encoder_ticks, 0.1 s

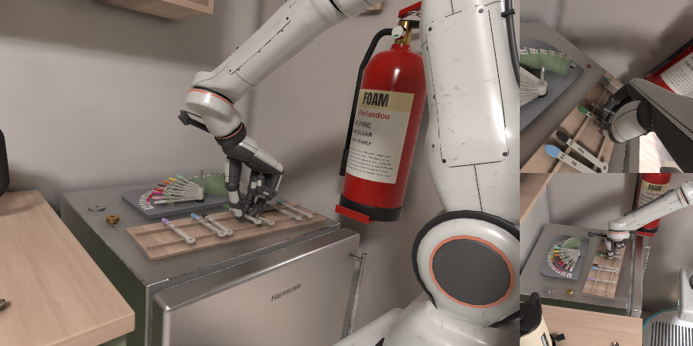R joints -11 11 115 -63 77 96, 549 -40 41, 0 0 -100, 10 -100 0, 5, tips 21 53 177, 33 80 178, 9 80 178, -14 58 83, -30 58 75. Torso joints 432. Base. Camera -49 430 321, 74 -63 -24, -62 -78 11
1920,2175,3354,1331,2922,3138,5,21,53,177,33,80,178,9,80,178,-14,58,83,-30,58,75,432,0,0,2048

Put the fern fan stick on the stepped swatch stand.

1923,2175,3289,1326,2990,3073,0,22,65,173,32,74,176,8,74,175,-14,59,80,-30,58,73,432,0,0,2048
